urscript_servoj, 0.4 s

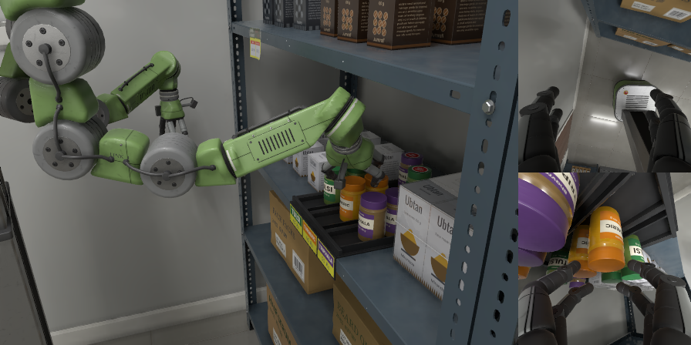R joints 27 -5 67 49 73 -107 -113, 622 -297 110, 56 42 -71, -60 80 0, 67, tips 19 -42 146, 18 41 146, -18 25 145, -18 -25 144. L joints 24 -31 83 60 59 -147 125, 415 346 37, 0 0 -100, 0 -100 0, 126, tips 18 74 147, 18 -74 147, -18 -74 147, -18 74 147. Torso joints 746. Base. Camera 8 -985 496, 44 81 -39, 87 -49 -4
servoj([0.4732, -0.0847, 1.1682, 0.8594, 1.2770, -1.8691, -1.9666]) # right
rq_move(120) # right
set_thumb([0.019, -0.042, 0.146]) # right
set_index([0.018, 0.041, 0.146]) # right
set_middle([-0.018, 0.025, 0.145]) # right
set_ring([-0.018, -0.025, 0.144]) # right
servoj([0.4210, -0.5376, 1.4450, 1.0491, 1.0303, -2.5590, 2.1797]) # left
rq_move(0) # left
set_thumb([0.018, 0.074, 0.147]) # left
set_index([0.018, -0.074, 0.147]) # left
set_middle([-0.018, -0.074, 0.147]) # left
set_ring([-0.018, 0.074, 0.147]) # left
set_torso([0.746])
set_base([0.000, 0.000, 0.0000])

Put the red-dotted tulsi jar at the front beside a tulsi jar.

servoj([0.4359, 0.1320, 1.0534, 0.7540, 1.1667, -1.7070, -1.9247]) # right
rq_move(128) # right
set_thumb([0.018, -0.040, 0.146]) # right
set_index([0.018, 0.039, 0.146]) # right
set_middle([-0.018, 0.038, 0.147]) # right
set_ring([-0.018, -0.038, 0.146]) # right
servoj([0.4202, -0.5363, 1.4445, 1.0480, 1.0298, -2.5588, 2.1802]) # left
set_base([0.000, 0.000, -0.0001])
